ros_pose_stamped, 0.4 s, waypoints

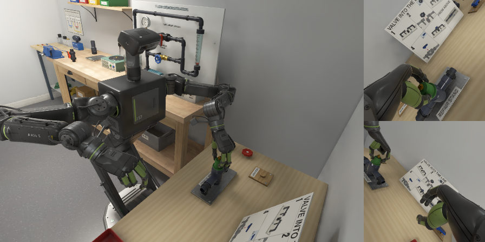R 406 -323 220, 31 14 -94, 86 38 34, 30, tips 15 24 124, 24 69 125, 7 70 125, -10 40 66, -21 39 60. L 498 34 129, 0 0 -100, -93 37 0, 28, tips 14 -25 124, 24 -66 125, 6 -68 125, -10 -42 56, -22 -41 51. Base. Camera 773 -592 713, -52 68 -51, 77 63 5
right_pose: {position: {x: 0.4062, y: -0.3233, z: 0.2204}, orientation: {x: 0.539, y: 0.824, z: 0.145, w: 0.094}}
right_gripper: {position: 0.0300}
right_thumb: {thumb_x: 0.0150, thumb_y: 0.0244, thumb_z: 0.1244}
right_index: {index_x: 0.0241, index_y: 0.0693, index_z: 0.1253}
right_middle: {middle_x: 0.0067, middle_y: 0.0696, middle_z: 0.1249}
right_ring: {ring_x: -0.0097, ring_y: 0.0402, ring_z: 0.0656}
right_little: {little_x: -0.0211, little_y: 0.0394, little_z: 0.0595}
left_pose: {position: {x: 0.4975, y: 0.0337, z: 0.1286}, orientation: {x: -0.561, y: 0.828, z: 0.001, w: 0.001}}
left_gripper: {position: 0.0277}
left_thumb: {thumb_x: 0.0136, thumb_y: -0.0247, thumb_z: 0.1243}
left_index: {index_x: 0.0237, index_y: -0.0663, index_z: 0.1246}
left_middle: {middle_x: 0.0056, middle_y: -0.0685, middle_z: 0.1253}
left_ring: {ring_x: -0.0102, ring_y: -0.0424, ring_z: 0.0560}
left_little: {little_x: -0.0217, little_y: -0.0415, little_z: 0.0512}
base: {forward: 0.0000, left: 0.0000, turn_left: 0.000}

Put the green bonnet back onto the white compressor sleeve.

right_pose: {position: {x: 0.4061, y: -0.3231, z: 0.2202}, orientation: {x: 0.539, y: 0.824, z: 0.145, w: 0.094}}
right_thumb: {thumb_x: 0.0150, thumb_y: 0.0245, thumb_z: 0.1244}
right_index: {index_x: 0.0241, index_y: 0.0691, index_z: 0.1252}
right_ring: {ring_x: -0.0098, ring_y: 0.0401, ring_z: 0.0655}
right_little: {little_x: -0.0212, little_y: 0.0391, little_z: 0.0581}
left_pose: {position: {x: 0.4970, y: 0.0328, z: 0.1277}, orientation: {x: -0.564, y: 0.826, z: 0.000, w: 0.000}}
left_gripper: {position: 0.0329}
left_thumb: {thumb_x: 0.0133, thumb_y: -0.0211, thumb_z: 0.1245}
left_index: {index_x: 0.0238, index_y: -0.0703, index_z: 0.1249}
left_middle: {middle_x: 0.0065, middle_y: -0.0726, middle_z: 0.1253}
left_ring: {ring_x: -0.0100, ring_y: -0.0419, ring_z: 0.0561}
left_little: {little_x: -0.0213, little_y: -0.0415, little_z: 0.0512}
base: {forward: 0.0002, left: -0.0001, turn_left: -0.001}
